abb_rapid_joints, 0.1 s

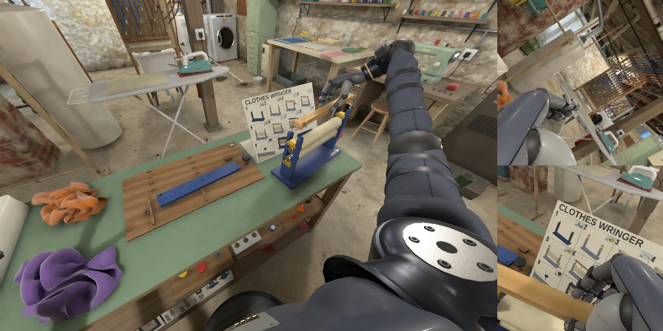R joints 67 62 -16 50 87 -103 -24, 525 -555 295, -11 41 -91, 96 28 1, 22, tips 15 29 124, 21 66 125, 4 65 125, -12 65 122, -28 63 110. L joints -22 14 42 139 81 -37 56, 415 340 290, 67 -72 17, -73 -68 -3, 96, tips 15 12 123, 21 -106 124, 4 -106 125, -13 -107 122, -28 -104 102. Torso joints 649. Base. Head -26 46. Camera 123 -35 582, 63 -30 -72, -43 -90 0
T_ROB_R: MoveAbsJ [67.3,62.4,-16.3,49.6,86.9,-102.8,-24.2], vmax, fine, tool0;
T_ROB_R: g_MoveTo 21.6;
T_ROB_R: Set_thumb [14.8,28.8,124.3];
T_ROB_R: Set_index [20.8,65.6,125.4];
T_ROB_R: Set_middle [4.0,65.3,125.2];
T_ROB_R: Set_ring [-12.1,64.6,121.7];
T_ROB_R: Set_little [-27.9,63.4,109.7];
T_ROB_L: MoveAbsJ [-21.9,13.9,42.1,138.5,80.8,-37.1,56.0], vmax, fine, tool0;
T_ROB_L: g_MoveTo 96.0;
T_ROB_L: Set_thumb [15.0,12.0,123.1];
T_ROB_L: Set_index [21.1,-105.6,124.2];
T_ROB_L: Set_middle [4.0,-106.2,125.3];
T_ROB_L: Set_ring [-12.5,-106.9,121.5];
T_ROB_L: Set_little [-28.1,-104.4,102.2];
Set_torso [649.3];
Set_base [0.0,0.0,0.0];
Set_head [-25.8,45.7];

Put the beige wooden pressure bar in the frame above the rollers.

T_ROB_R: MoveAbsJ [63.5,62.5,-15.2,50.1,88.1,-101.2,-25.4], vmax, fine, tool0;
T_ROB_R: g_MoveTo 6.8;
T_ROB_R: Set_thumb [12.5,61.1,111.2];
T_ROB_R: Set_index [20.1,48.4,119.5];
T_ROB_R: Set_middle [4.1,56.8,121.9];
T_ROB_R: Set_ring [-12.5,60.4,120.7];
T_ROB_R: Set_little [-27.1,61.0,109.3];
Set_base [0.1,0.0,0.0];
